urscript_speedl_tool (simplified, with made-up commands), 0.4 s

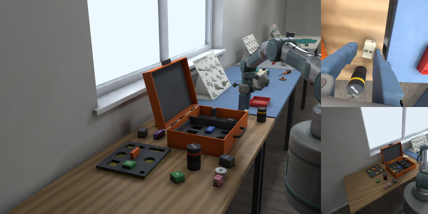R 481 630 1795, 0 100 1, 67 -1 75, 44. Base. Camera 685, -1 32 95, 100 3 0

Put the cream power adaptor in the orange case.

speedl(in_tool([-0.001, 0.001, 0.043, 0.00, 0.00, 0.00]), a=5)
rq_move(130)
set_base([0.000, 0.000, 0.000])
